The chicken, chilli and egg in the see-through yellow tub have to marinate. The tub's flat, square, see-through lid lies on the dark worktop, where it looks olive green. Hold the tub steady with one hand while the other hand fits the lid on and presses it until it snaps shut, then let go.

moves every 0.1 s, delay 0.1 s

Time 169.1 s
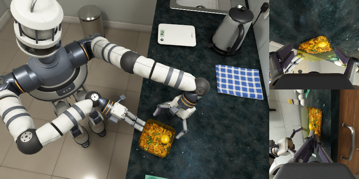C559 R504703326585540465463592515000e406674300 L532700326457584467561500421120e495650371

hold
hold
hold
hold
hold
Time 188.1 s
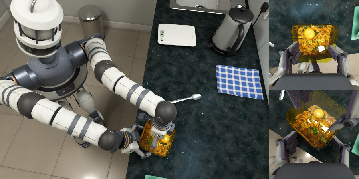C559 R507706310555581521535500406100e414645322 L521696314500600500463500407090e471648358

hold
hold
hold
hold
hold
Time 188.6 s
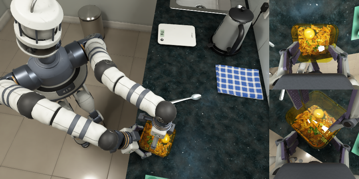C559 R507706310555581521535500406100e414645322 L521696314500600500463500407090e471648358

hold
hold
hold
hold
hold
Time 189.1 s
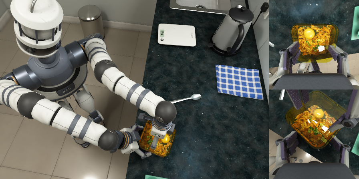C559 R507706310555581521535500406100e414645322 L521696314500600500463500407090e471648358

hold
hold
hold
hold
hold
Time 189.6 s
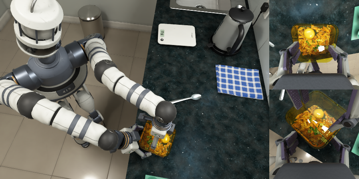C559 R507706310555581521535500406100e414645322 L521696314500600500463500407090e471648358

hold
hold
hold
hold
hold
